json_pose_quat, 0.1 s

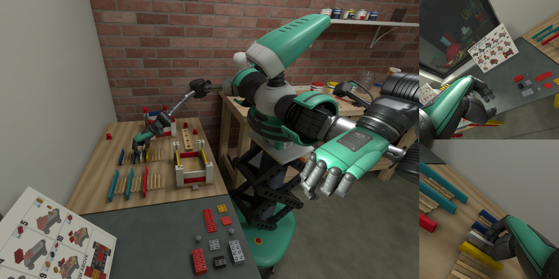R 641 -240 793, 14 -3 -99, 97 -17 15, 3, tips 15 38 124, 24 56 126, 6 56 125, -10 40 64, -21 39 58. L 336 475 1108, 0 0 -100, -100 1 0, 16, tips 15 -31 124, 24 -62 125, 6 -62 125, -10 -40 66, -22 -39 60. Base. Camera 651 649 1385, -34 -78 -52, -92 38 3
{"right": {"position": [0.641, -0.240, 0.793], "rotation": [0.057, 0.764, 0.641, 0.045], "gripper": 0.003, "thumb": [0.015, 0.038, 0.124], "index": [0.024, 0.056, 0.126], "middle": [0.006, 0.056, 0.125], "ring": [-0.010, 0.040, 0.064], "little": [-0.021, 0.039, 0.058]}, "left": {"position": [0.336, 0.475, 1.108], "rotation": [0.001, -0.702, 0.712, -0.002], "gripper": 0.016, "thumb": [0.015, -0.031, 0.124], "index": [0.024, -0.062, 0.125], "middle": [0.006, -0.062, 0.125], "ring": [-0.010, -0.040, 0.066], "little": [-0.022, -0.039, 0.060]}, "base": [0.000, 0.000, 0.000]}

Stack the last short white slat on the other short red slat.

{"right": {"position": [0.641, -0.240, 0.794], "gripper": 0.000, "thumb": [0.017, 0.055, 0.118], "index": [0.022, 0.047, 0.122], "middle": [0.006, 0.049, 0.122], "ring": [-0.010, 0.040, 0.061], "little": [-0.020, 0.039, 0.055]}, "left": {"index": [0.024, -0.061, 0.125], "little": [-0.021, -0.039, 0.059]}}
